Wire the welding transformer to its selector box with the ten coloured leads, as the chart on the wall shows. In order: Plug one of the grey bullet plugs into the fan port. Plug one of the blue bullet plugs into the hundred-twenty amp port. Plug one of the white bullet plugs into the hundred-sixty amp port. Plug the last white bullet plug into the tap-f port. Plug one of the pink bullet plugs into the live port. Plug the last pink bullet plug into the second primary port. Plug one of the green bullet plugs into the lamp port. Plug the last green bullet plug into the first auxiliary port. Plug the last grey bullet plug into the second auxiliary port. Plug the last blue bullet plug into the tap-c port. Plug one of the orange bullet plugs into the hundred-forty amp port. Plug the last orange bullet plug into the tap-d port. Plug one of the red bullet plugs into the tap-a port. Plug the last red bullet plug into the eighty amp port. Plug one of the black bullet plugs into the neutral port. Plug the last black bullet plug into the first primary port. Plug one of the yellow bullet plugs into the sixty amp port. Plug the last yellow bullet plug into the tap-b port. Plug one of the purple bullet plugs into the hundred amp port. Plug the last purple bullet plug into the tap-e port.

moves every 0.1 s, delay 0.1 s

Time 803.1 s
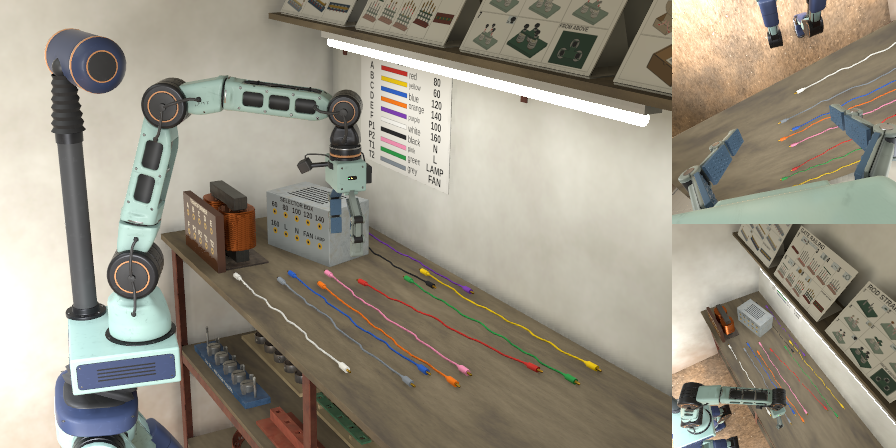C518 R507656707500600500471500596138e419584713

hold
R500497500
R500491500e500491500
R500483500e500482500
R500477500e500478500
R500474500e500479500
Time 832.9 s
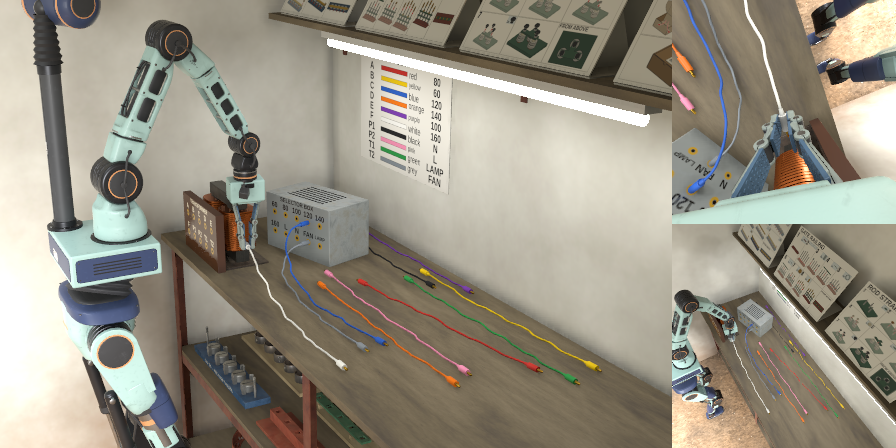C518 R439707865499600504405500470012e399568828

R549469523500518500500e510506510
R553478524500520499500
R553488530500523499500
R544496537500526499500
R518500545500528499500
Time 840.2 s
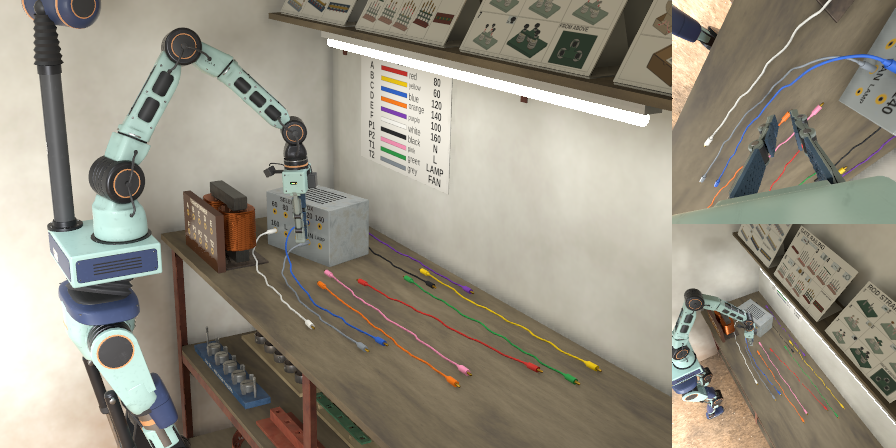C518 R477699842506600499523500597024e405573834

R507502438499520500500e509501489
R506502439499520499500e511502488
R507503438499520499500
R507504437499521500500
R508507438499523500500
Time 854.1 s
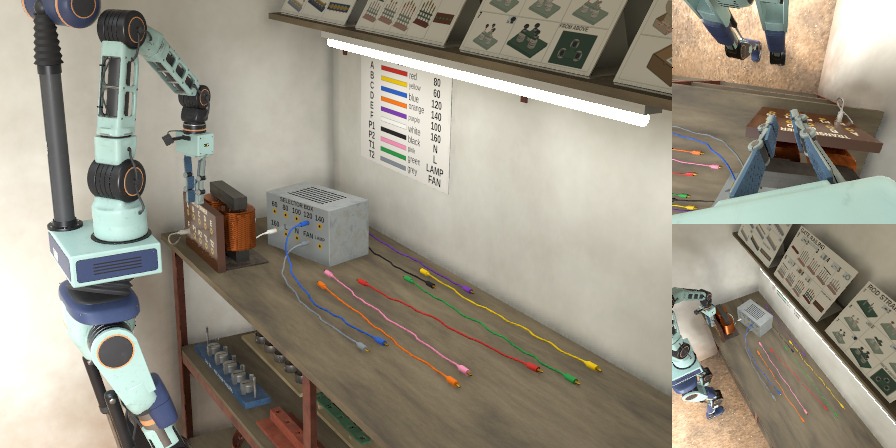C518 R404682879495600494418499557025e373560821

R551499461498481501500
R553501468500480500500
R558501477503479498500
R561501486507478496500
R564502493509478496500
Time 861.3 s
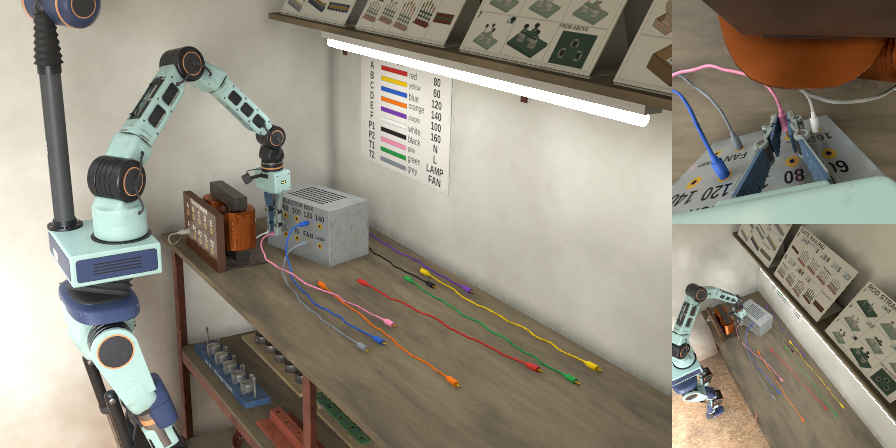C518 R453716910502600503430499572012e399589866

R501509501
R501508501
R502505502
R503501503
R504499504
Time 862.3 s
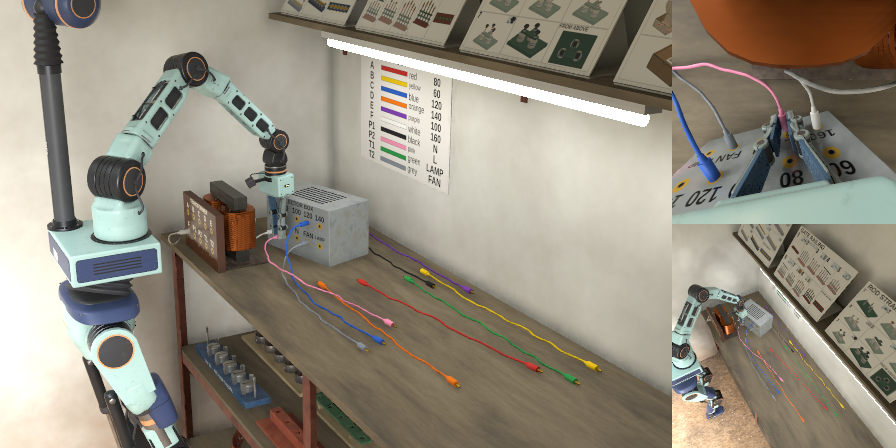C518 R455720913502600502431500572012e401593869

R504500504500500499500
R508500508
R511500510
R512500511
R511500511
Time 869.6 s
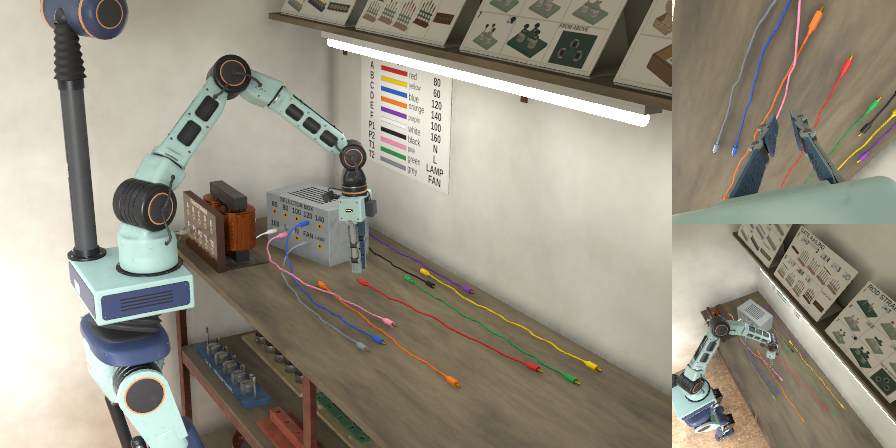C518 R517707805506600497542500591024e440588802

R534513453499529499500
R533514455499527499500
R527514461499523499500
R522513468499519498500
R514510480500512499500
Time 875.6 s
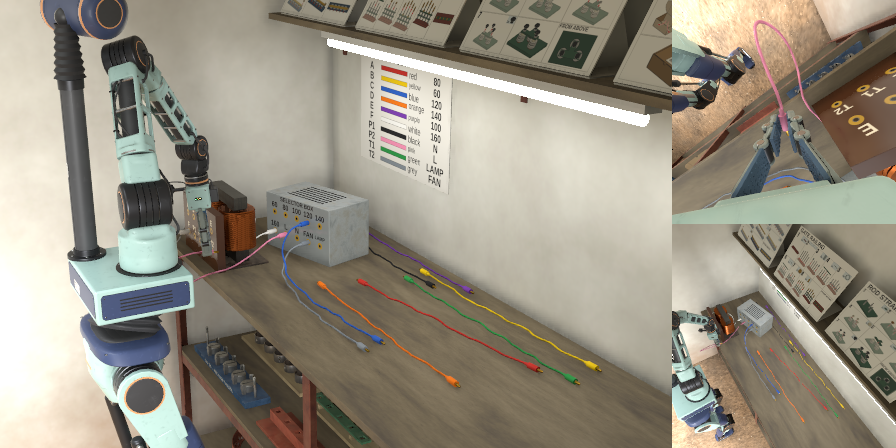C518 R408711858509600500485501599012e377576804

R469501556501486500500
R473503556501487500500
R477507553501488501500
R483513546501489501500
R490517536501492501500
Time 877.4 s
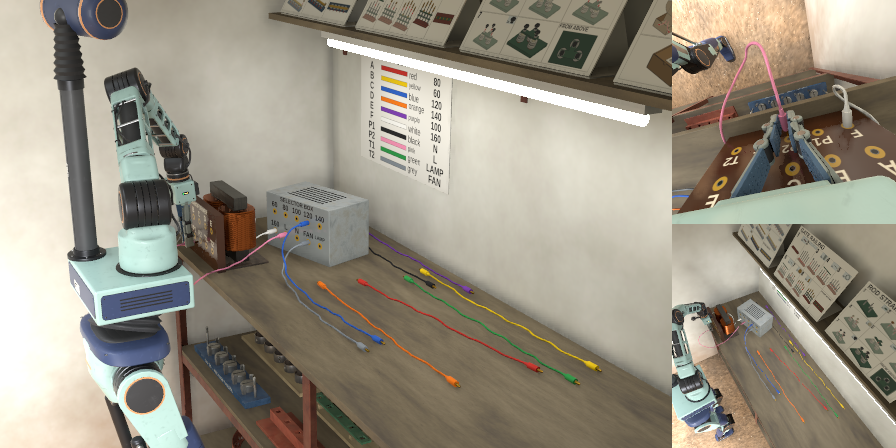C518 R390720898507600505452499588012e373597825

R505500503
R505500503
hold
hold
hold
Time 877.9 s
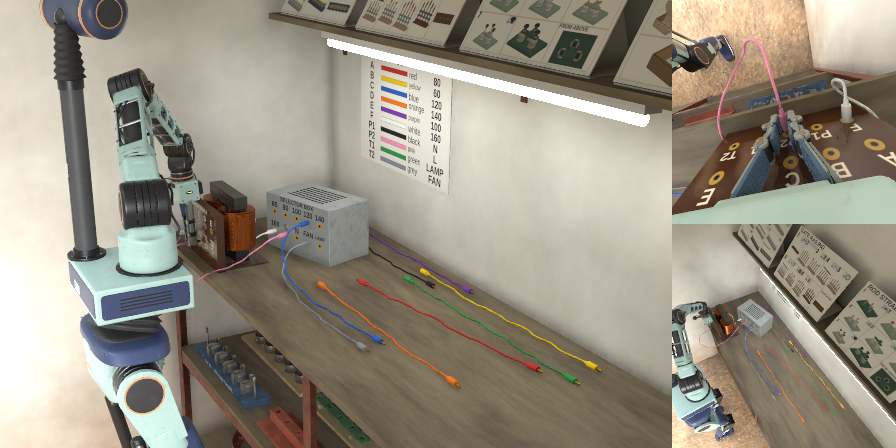C518 R392719898507600504452500588012e374598825

R505500503
R509500505
R513500506
R514500507
R512500506
hold
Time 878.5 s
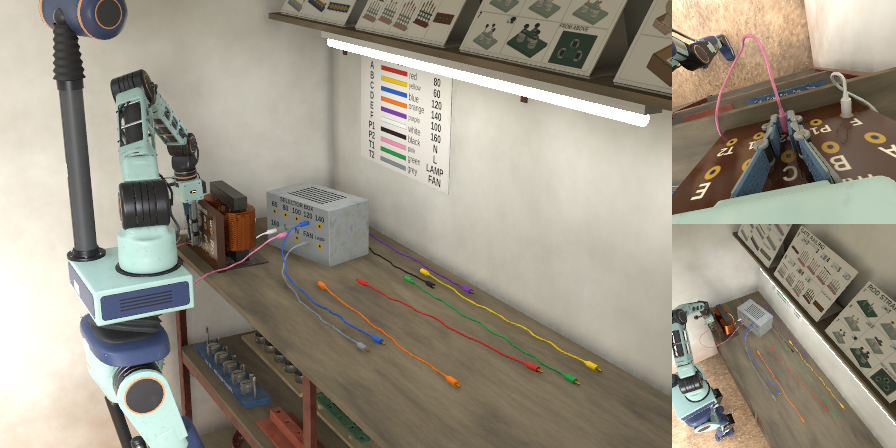C518 R394719900506600503452500588012e376599827

R505500502
R501500500
R500500500
hold
hold
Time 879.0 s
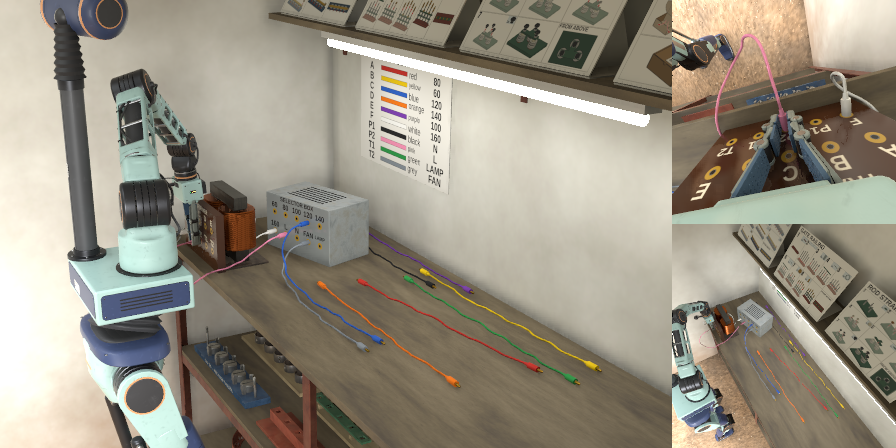C518 R394719900507600504452499588012e375598826

R501500500500500499512
hold
hold
hold
hold
hold
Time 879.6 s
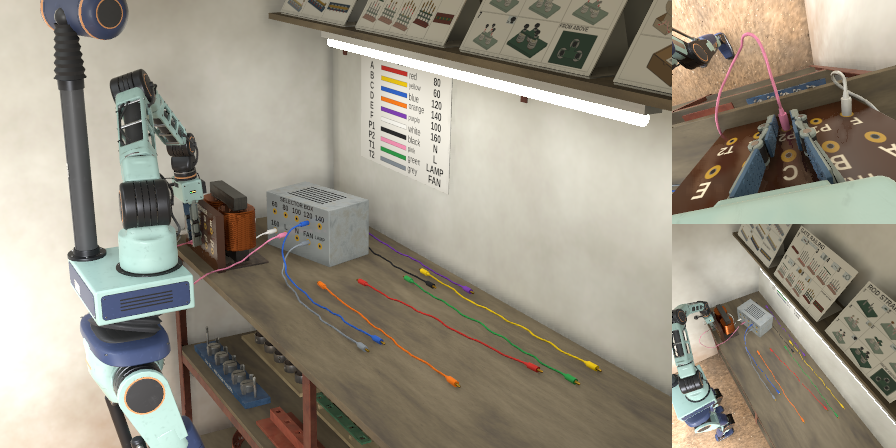C518 R394719900507600504452500588024e375599826

R497495499
R495488496
R494481486500498500500
R497478475500496500500
R506485460499492500500e502470474
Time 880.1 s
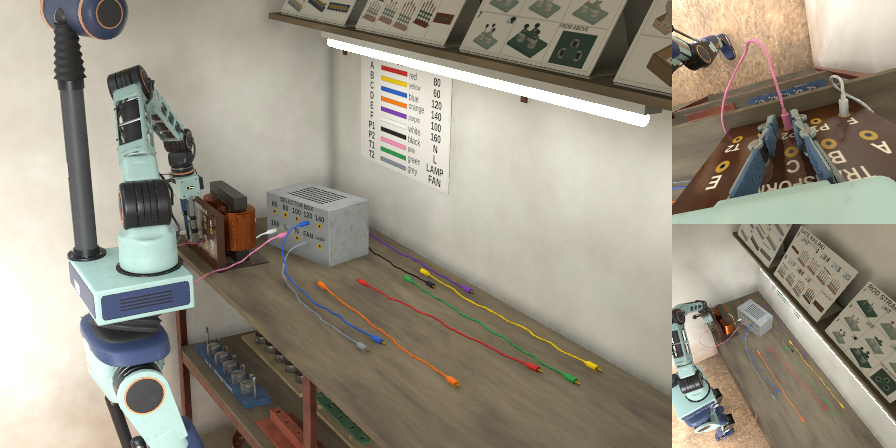C518 R392714895507600505450500587024e374591820

R516495448498488500500e508470473
R521500441498486500500
R523501441498486499500
R529501445497485499500
R536501451497483499500
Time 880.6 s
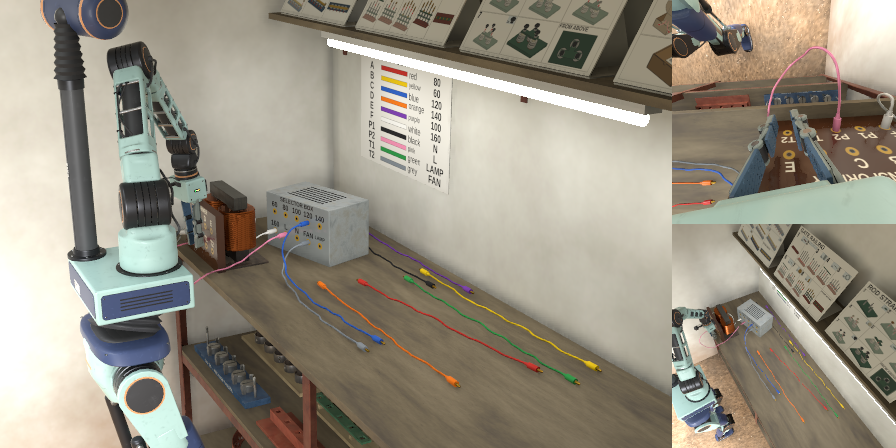C518 R402711867507600505431502573024e382575805

R546502461497483499500
R553502472497483499500
R560502485497483499500
R562502495498483499500
R563503499498484498500
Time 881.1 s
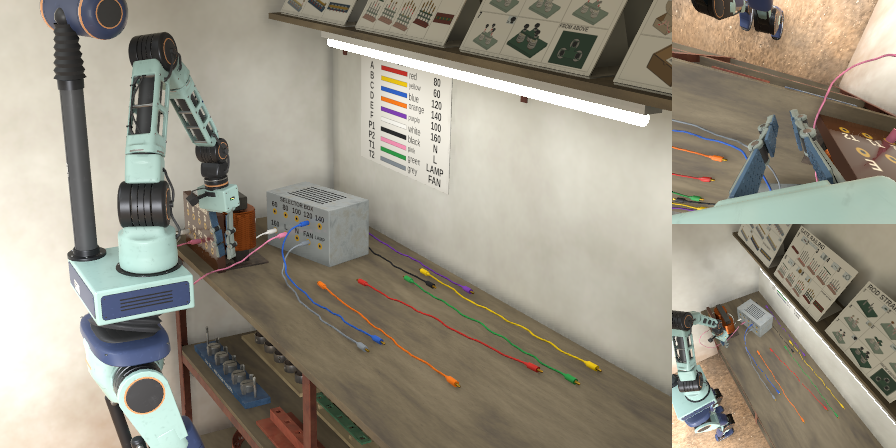C518 R430712852508600503412505547024e401573802

R563502501499484498500
R562502502499484498500
R564502502499484498500e534514506
R562502502499485498500
R563502502500485498500
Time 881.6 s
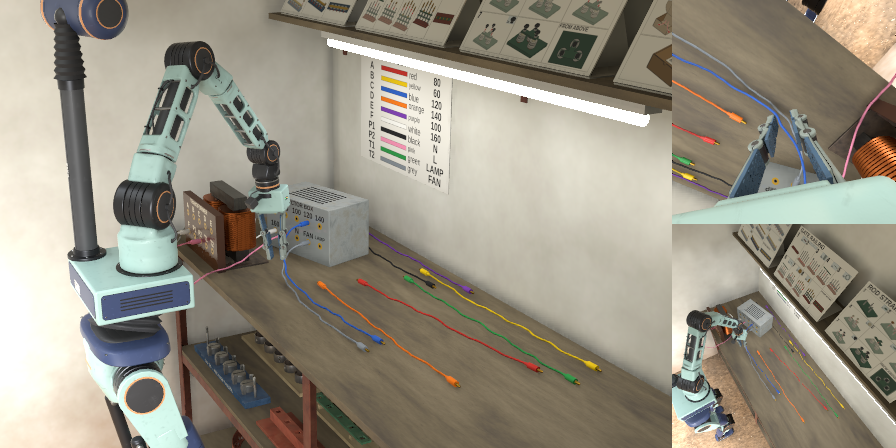C518 R465713853509600504402508519024e420580805

R563502502500484498500
R562502502500484498500
R563502502500484498500
R563502502500484498500
R562502502500485498500
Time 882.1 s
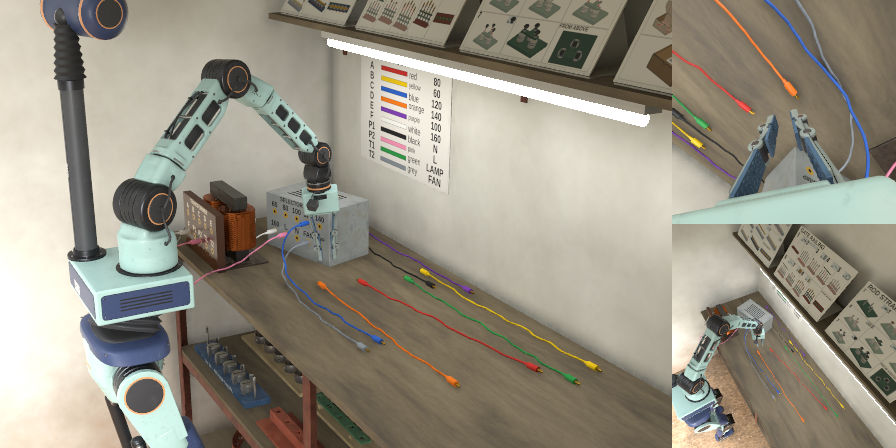C518 R496714854510599505401511492024e438589805

R562503502500484497500
R562504503501484497500
R559505503501486498500
R552506503501488498500
R542507504501490498500
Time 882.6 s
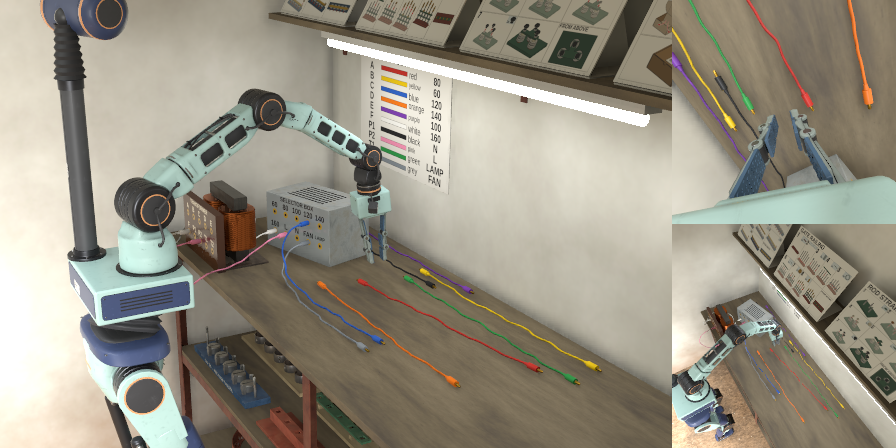C518 R532716856511599509408513462024e461613802

R526506503501493498500
R514506502
R506504502
R503502502500499499500
hold
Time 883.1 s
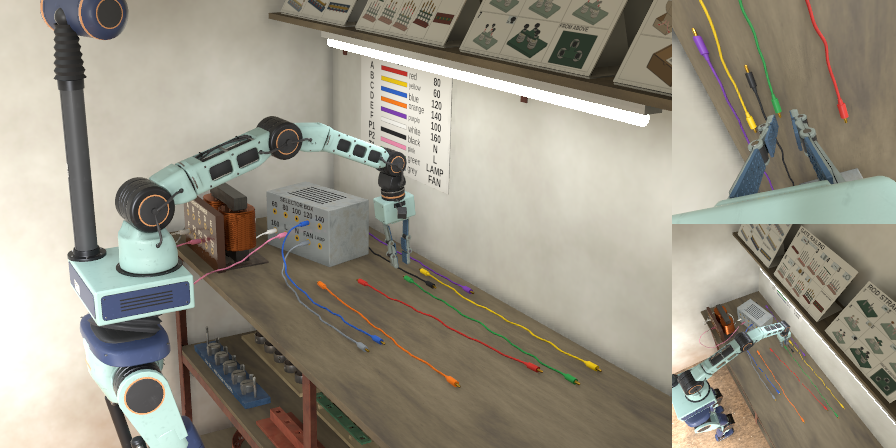C518 R542719857511599510412515455024e466623802

hold
hold
hold
hold
R504505499
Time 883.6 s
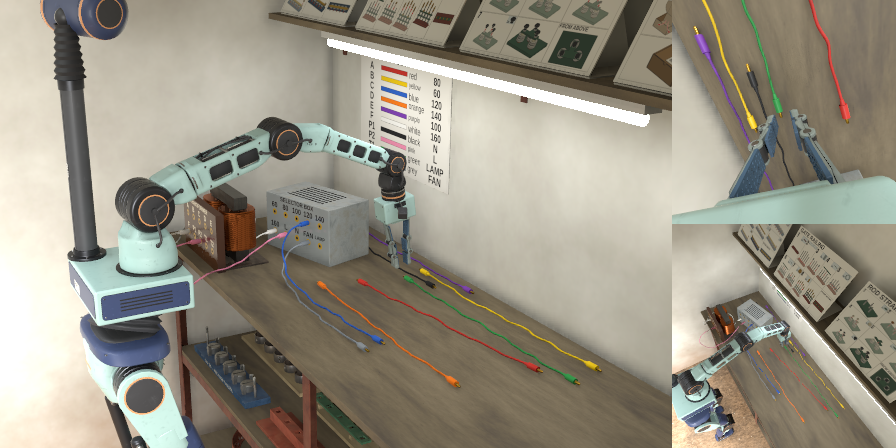C518 R543719857512599510413515454024e466623802

R508510497
R511519496
R513525496
R509524498501499499500
R504516500
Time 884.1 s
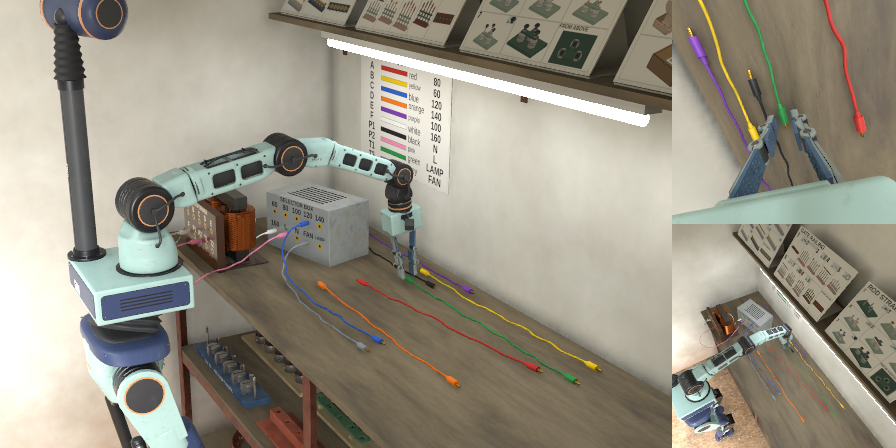C518 R548729856512599511413516454024e469634801

R501507501500500500500
hold
hold
R500503501500500499492
hold
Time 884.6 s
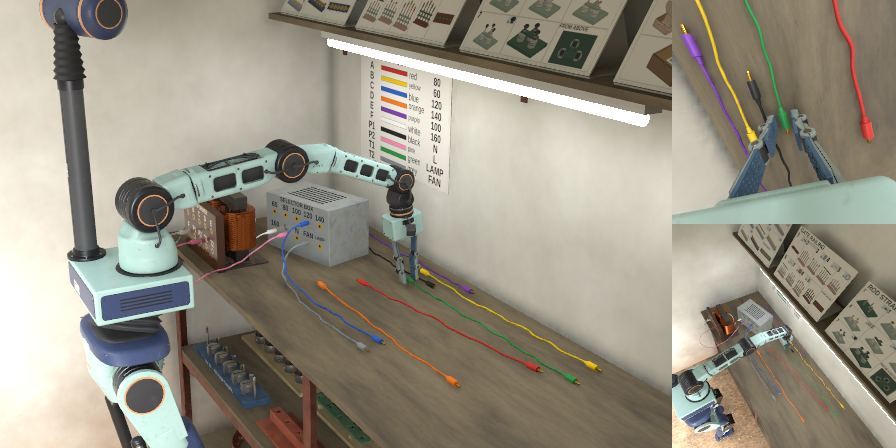C518 R548730856512599510413516453024e469636802

R501503501501500500500
hold
hold
hold
R500502500500500500483
hold
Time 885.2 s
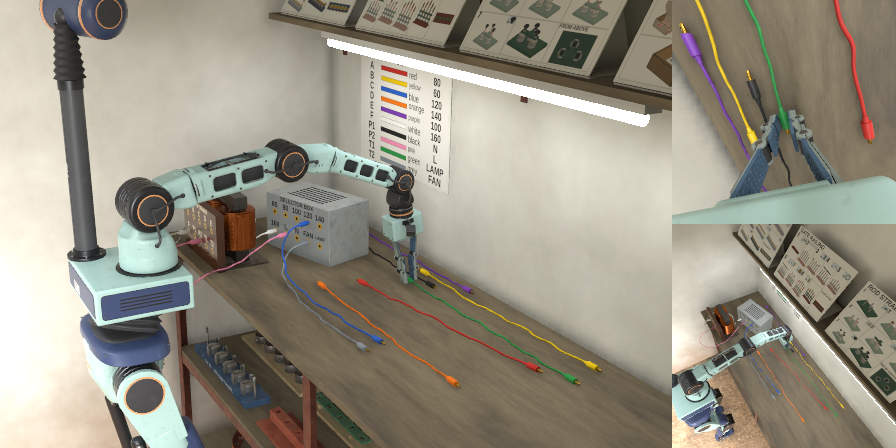C518 R548731856512599511413516454017e470636801

hold
hold
hold
hold
hold
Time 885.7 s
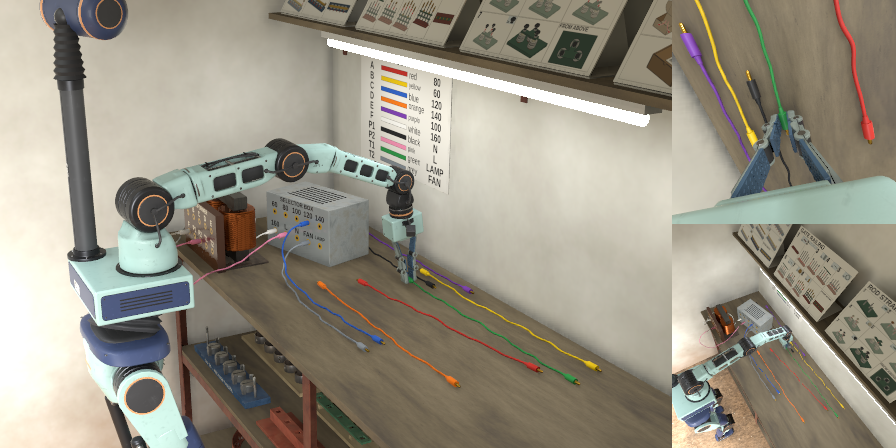C518 R548731856512599511413516454012e470636801

hold
R500495500500501500500
R498487499500503500500
R492472499500506500500
R484462499499511501500
R466462501499518502500e475447509
R450470504499524503500
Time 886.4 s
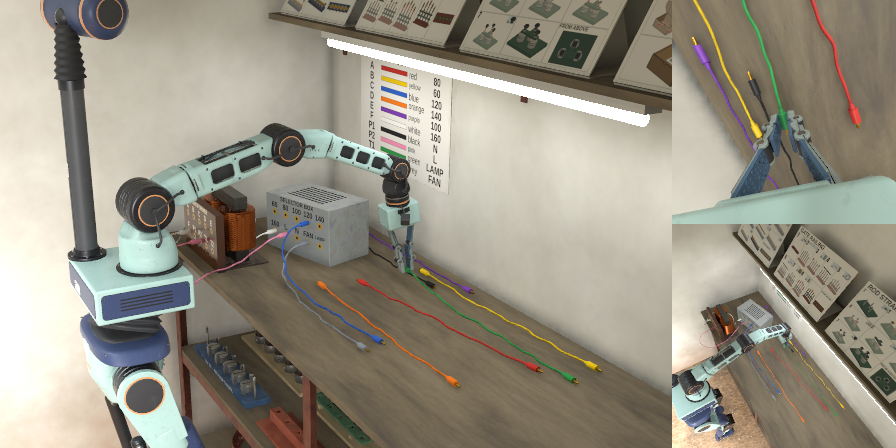C518 R543718855513599509407515465012e463618802

R440476507499527503500
R437480508499528504500
R438483509499528505500
R438484512499528505500
R439483518500529505500
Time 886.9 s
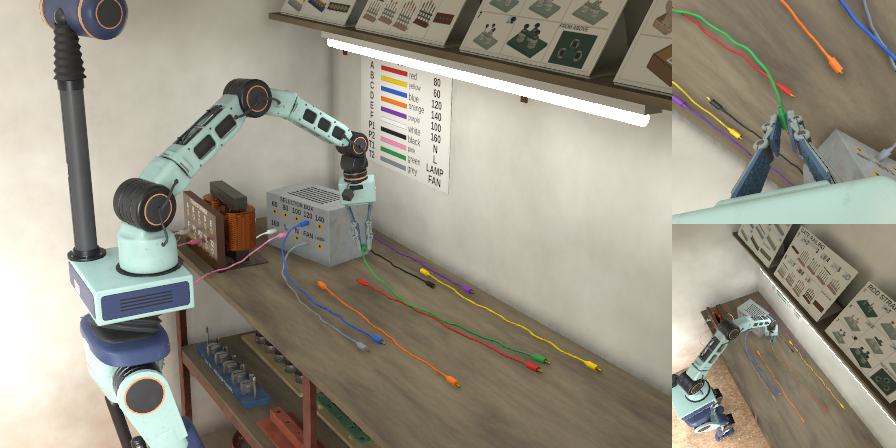C518 R511707859510599503402509515012e441595808

R441483525501530505500
R446486534501530505500
R454492540501528504500
R468509537501523503500
R480527530502516502500
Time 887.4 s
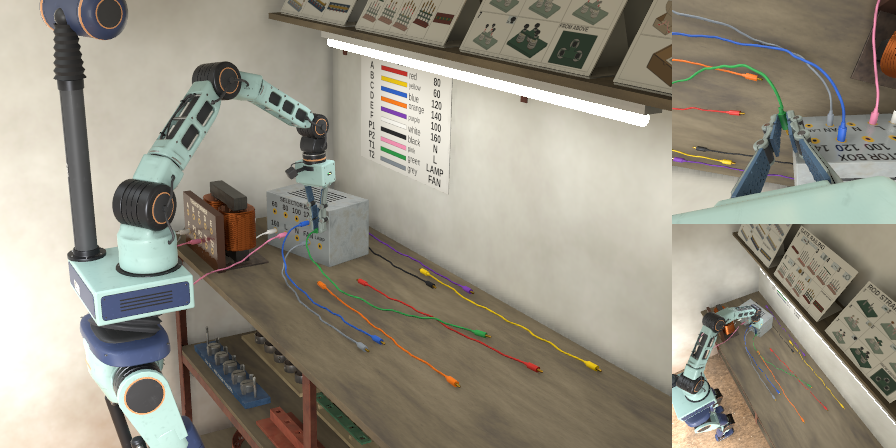C518 R482700875503600501423502563012e427593817

R492538519502509501500
R499539511501505500500
R501529506
R502518502e501510507
R501509500
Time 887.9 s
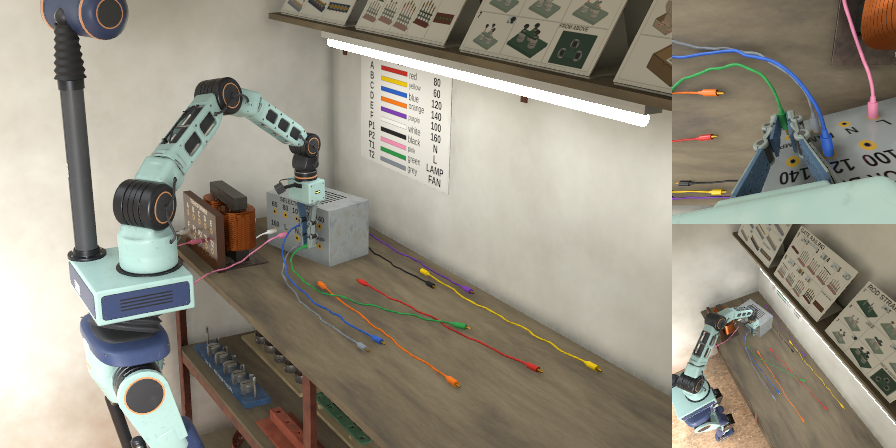C518 R478717883502600502432500573012e428602823

hold
R500501500
hold
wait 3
R502500503
R504499505500499500500
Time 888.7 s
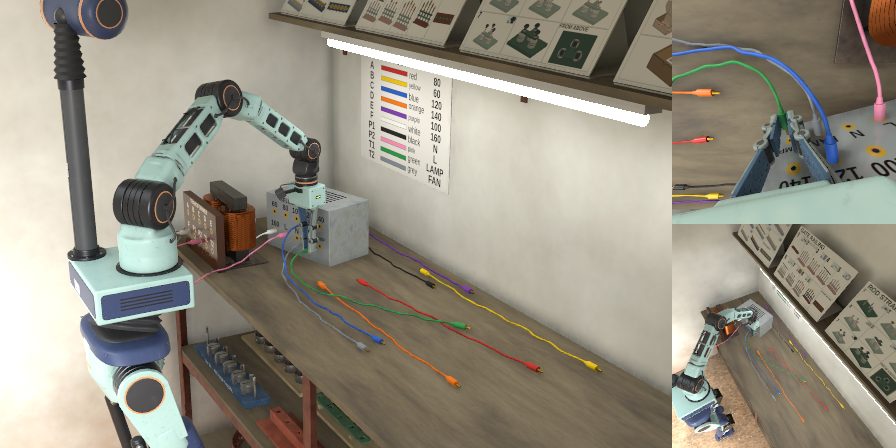C518 R479719883502600502431500573012e428604824

R505500505
R505500505
R505499505
R504500504
hold
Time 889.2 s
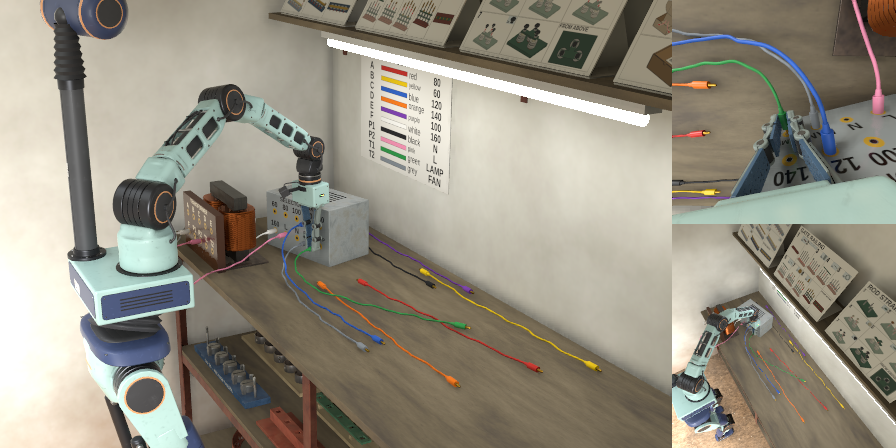C518 R481719886502600502431500572012e430607825

hold
R504500504
R508500508
R511500510
R511500511
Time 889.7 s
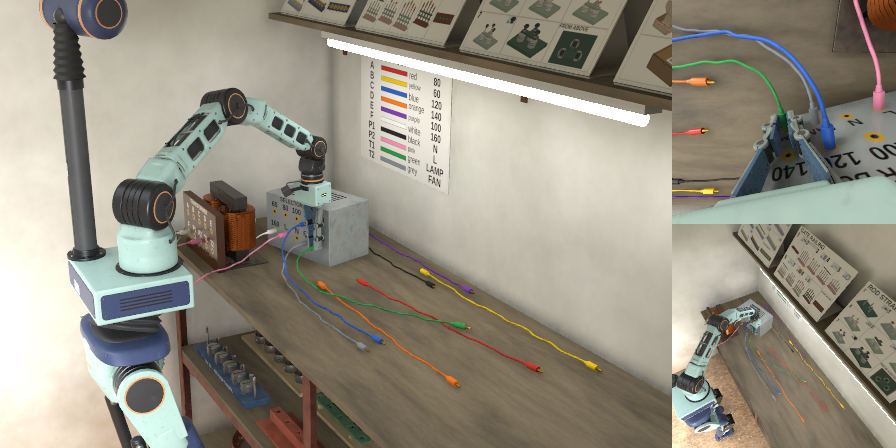C518 R482719887501600501431500572012e432610826

hold
hold
R503500504
R500500500
R499500500
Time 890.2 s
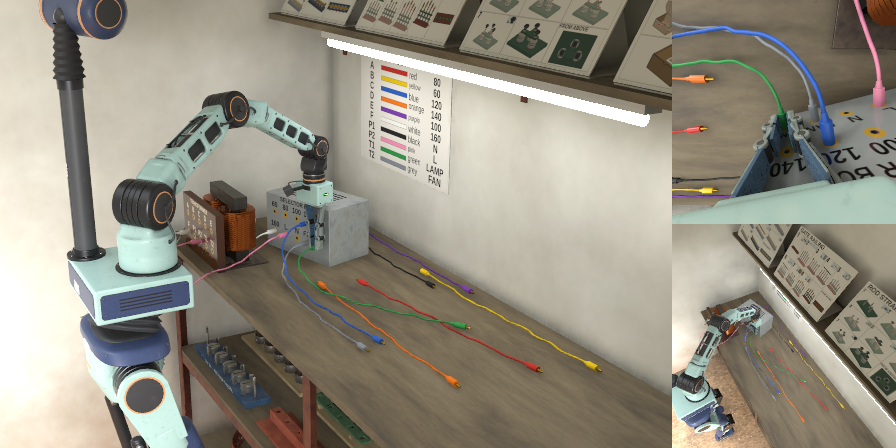C518 R483719888502600502431500572012e432610826

hold
hold
hold
R500500500500500500512
hold
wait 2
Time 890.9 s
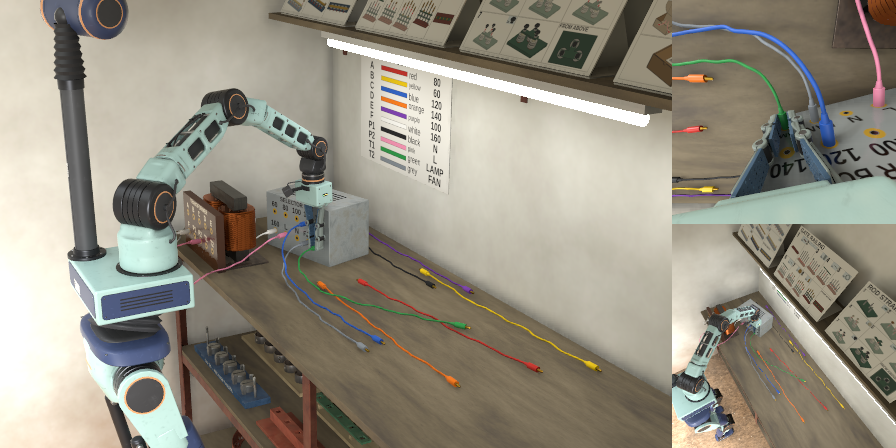C518 R483719888502600502431500572024e431609826

hold
hold
R499494499
R498486498
R498473495500501500500
R500464489500502500500
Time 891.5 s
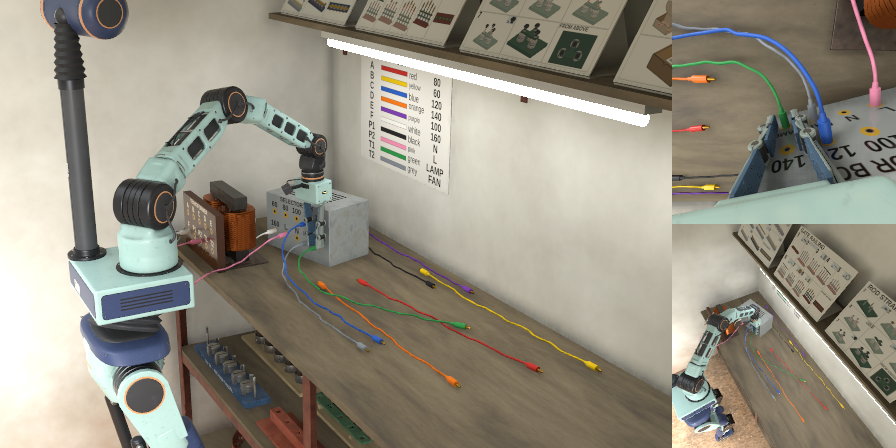C518 R483716887502600502431500572025e431607825

R509461477500506500500
R520464465501509500500
R531479456501512499500
R537496453500514499500
R540506453500515499500
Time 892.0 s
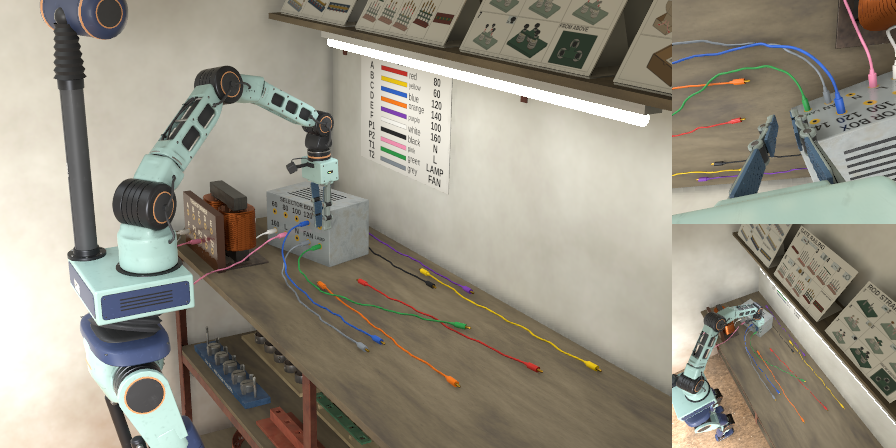C518 R490699873504600503441499580025e430593815

R541508453500515499500e516501489
R542508452500516499500e517504490
R541509453500516499500
R541509453500515498500
R541508453500515498500
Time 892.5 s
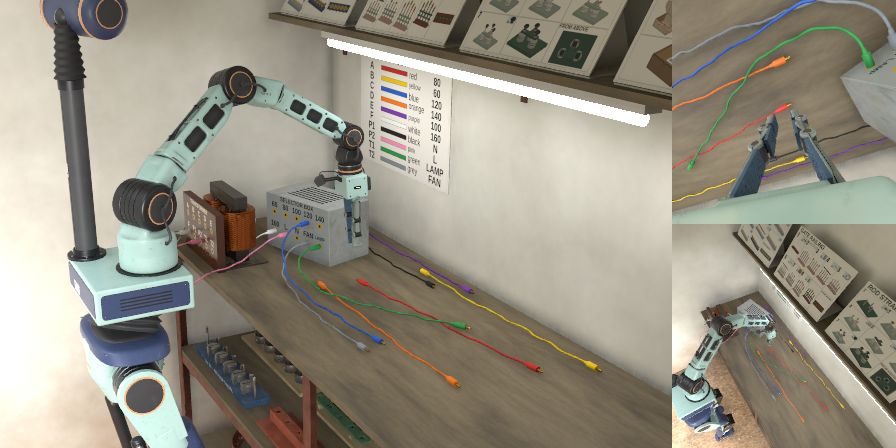C518 R515703845506600502469500595025e442594807

R541508453500515498500
R540509454500515498500
R541509453500515497500
R540508454500514498500
R541508453500515498500
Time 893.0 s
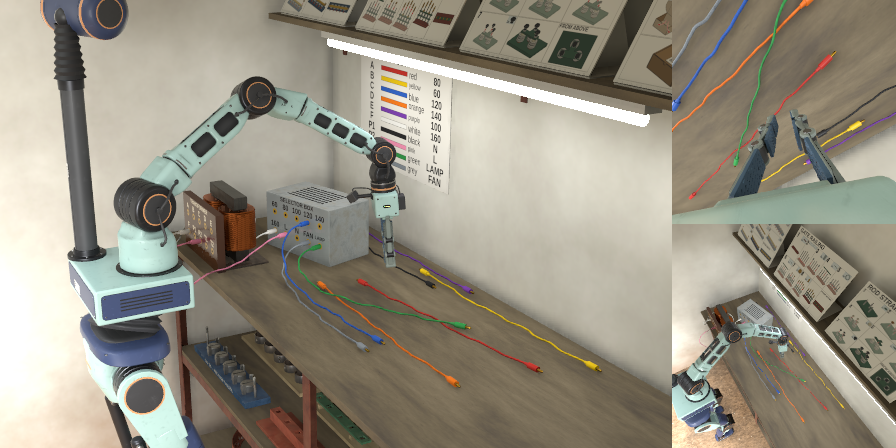C518 R536707822510600501494500600025e453599801

R541508453500515498500
R541509453500515498500
R541509454499515497500
R540510455499514497500
R538510457499513498500
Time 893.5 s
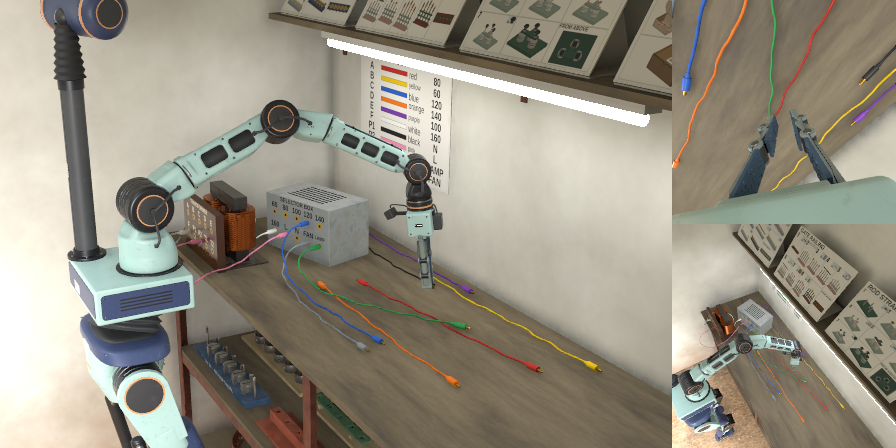C518 R561713795513599496525500597025e471616788

R534511462500512498500
R528511471500509498500
R518509482499505498500
R510508491500503499500
R505504497
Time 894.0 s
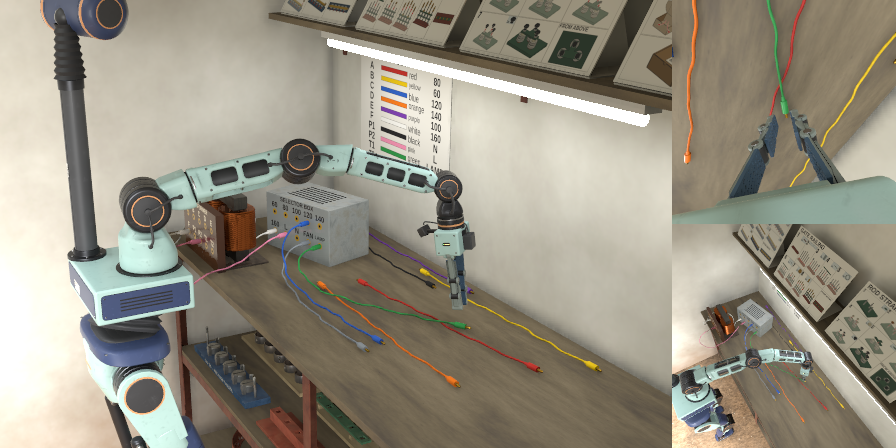C518 R575718779513599494541500591025e479632777

R503502498
hold
hold
hold
hold
hold
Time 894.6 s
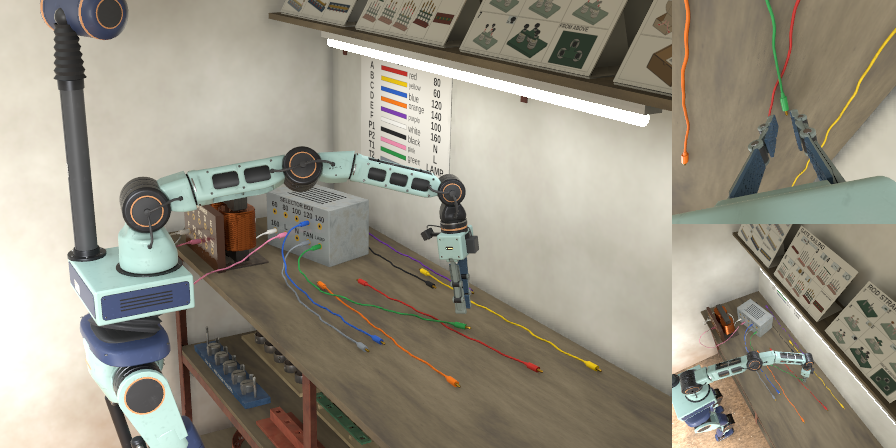C518 R576719778514599494542500591025e480635776

R498505503498502499500
R495511506496504498500
R494520508494505497500
R496525507493505497500
R499523503496503498500
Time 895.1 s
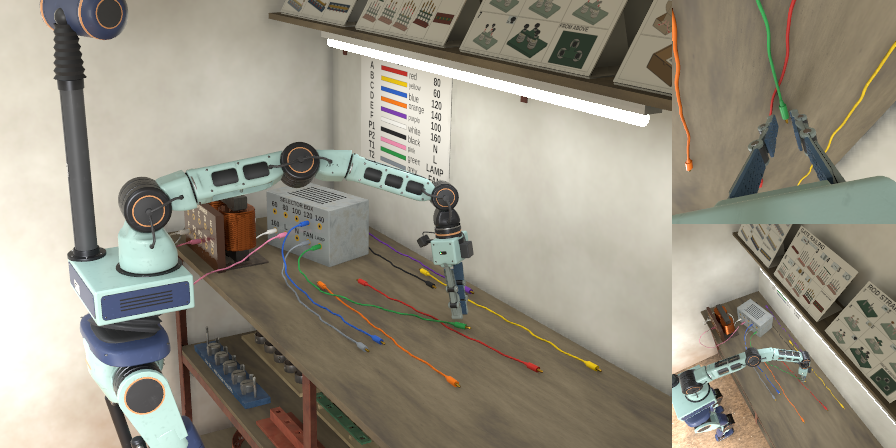C518 R574725781516598487547504588025e479634782

R501517500
R501508498
hold
hold
R500503499500500500475
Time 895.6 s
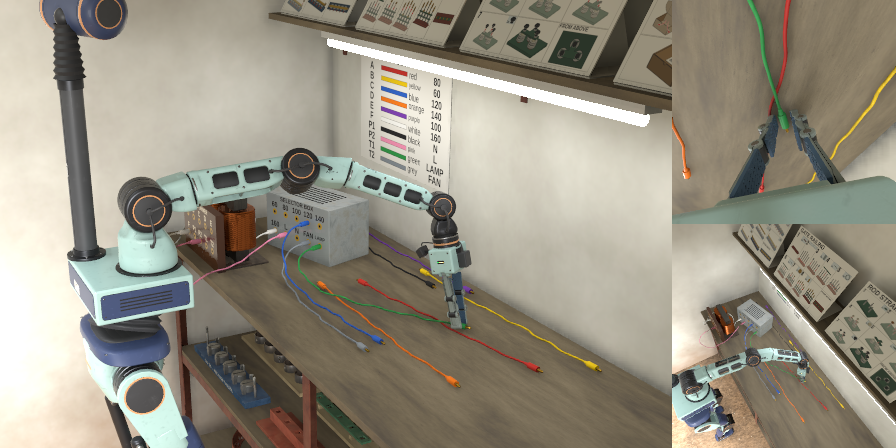C518 R574730781517597484549506587025e478638784

hold
hold
R501503501
hold
hold
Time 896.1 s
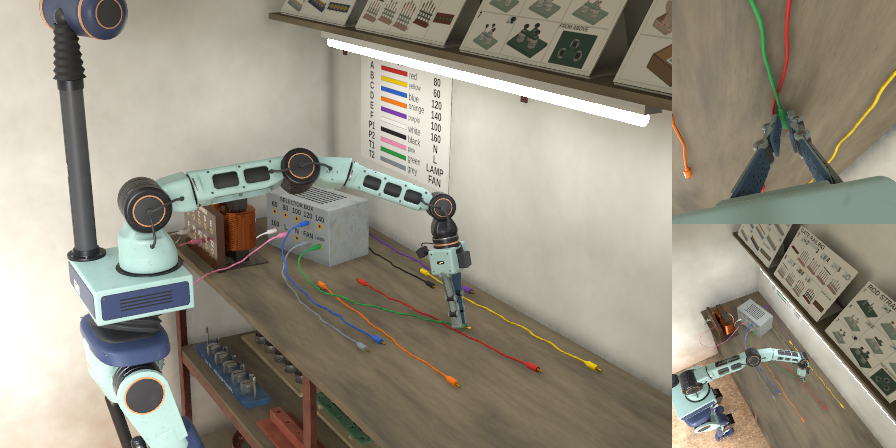C518 R574731780517597484549506587013e478638784

hold
hold
R500496502500499500500
R498488504500498500500e494487507
R491474506500496500500e488470514
R481464510501494500500
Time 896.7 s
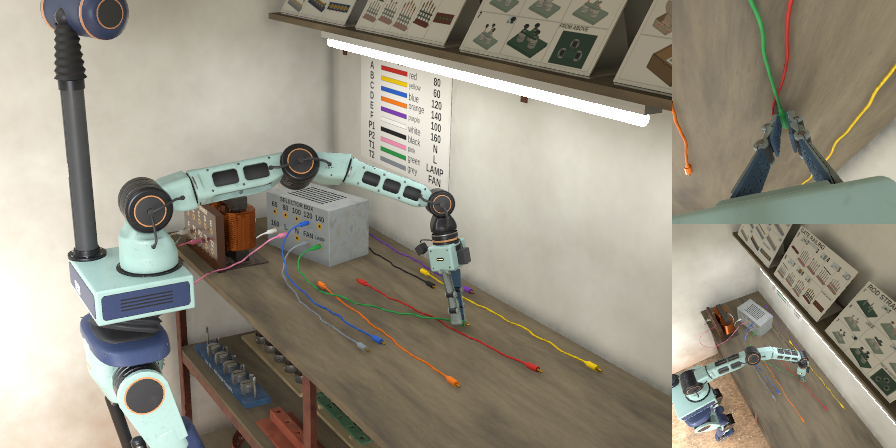C518 R573725782518597484546506589012e476632787

R465470517501493500500
R451482522500492501500
R442492525499492501500
R438497526500492501500
R437499526500492501500
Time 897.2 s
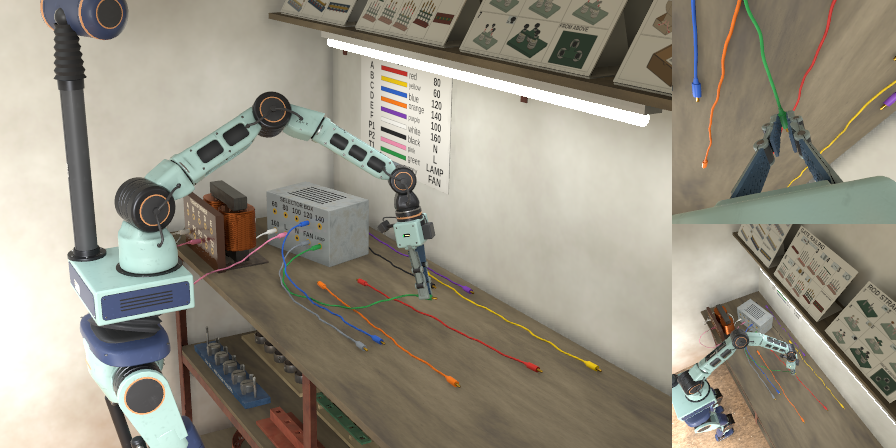C518 R547716794522597489532504595012e457602799

R438499525500493501500
R438500525500493502500
R438499526500492502500
R439499526500492501500
R439499526500492501500
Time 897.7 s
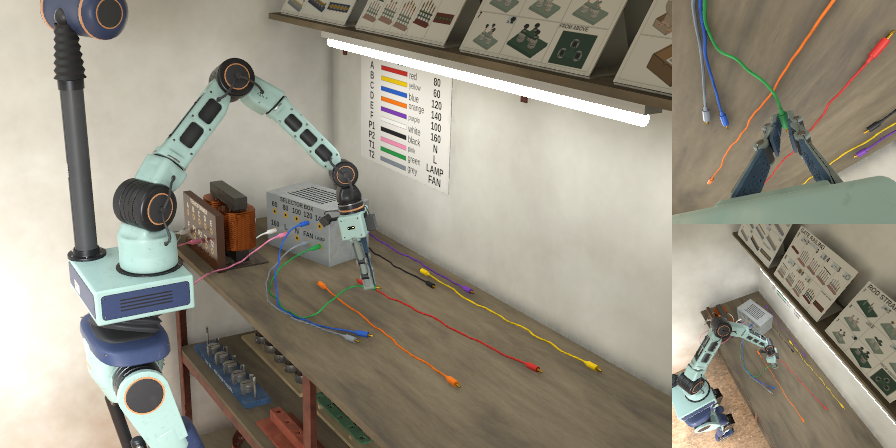C518 R517715806523597492519504598012e439588803

R439499526500492501500
R440498525500492501500e460484504
R440498526500492501500e459486503
R439499527501492501500e460488501
R439499526501492501500e460489499
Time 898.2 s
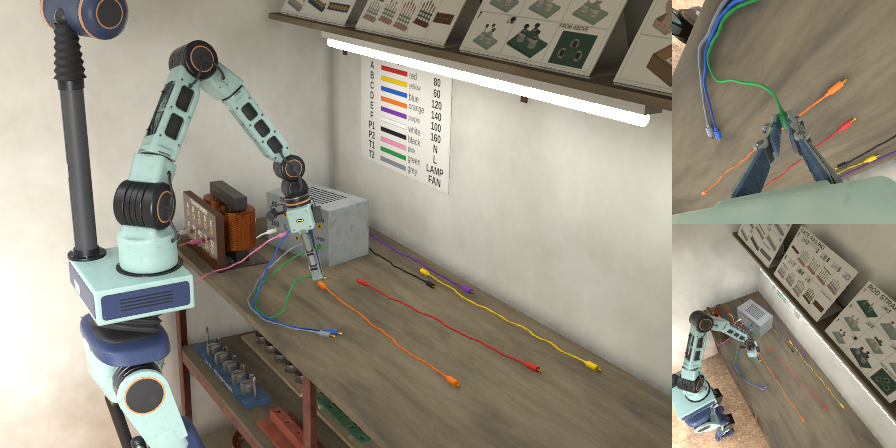C518 R483714820524597496503503600012e417578804

R439498526500492501500e460491498
R440498526500492501500
R440499527500492501500
R440499526500492501500
R439498527501492501500
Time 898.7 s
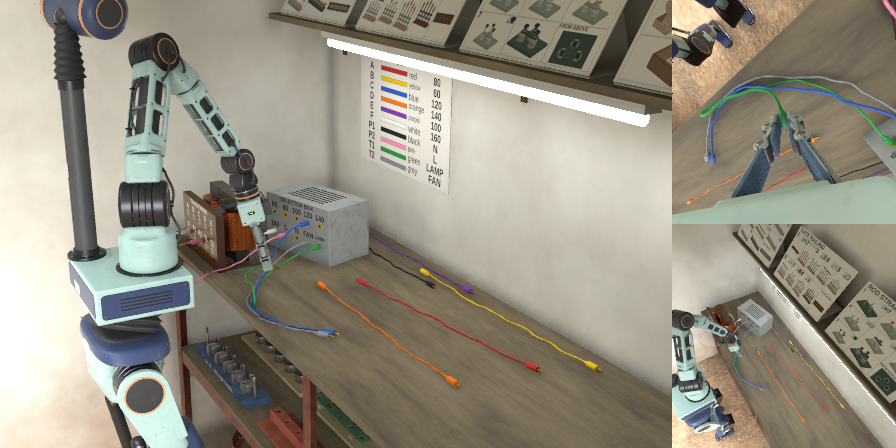C518 R450713833524597500488503599012e394573803

R439498527501492500500
R440498527501492500500
R442499531500492501500
R446499536500491501500
R451499543501491501500
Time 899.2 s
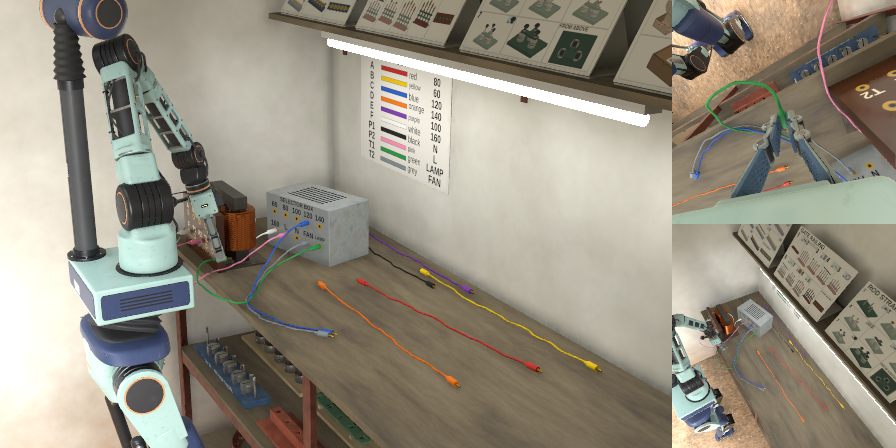C518 R414712851523597505471502596012e371575800

R456499548501491501500
R463501554501491501500
R469504557501490501500
R479510551501492501500e492524525
R487516542502494501500
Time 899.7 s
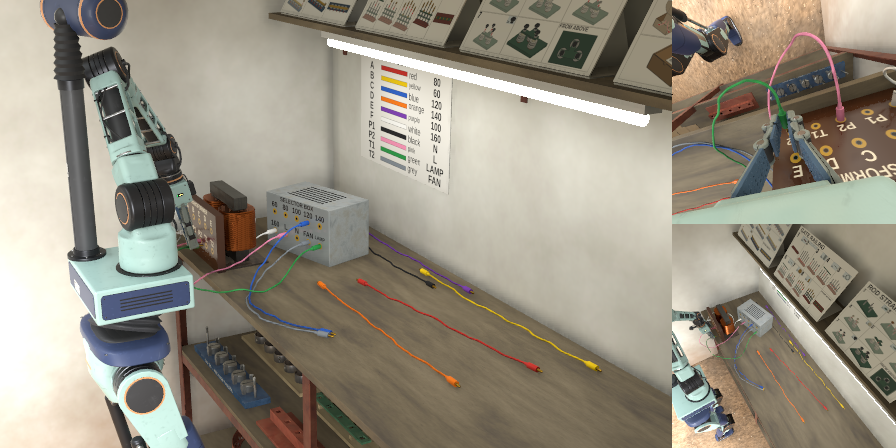C518 R394714878522597508456502590012e362586810

R496517526502496501500
R502514512
R504508503
R502503501
R501501500
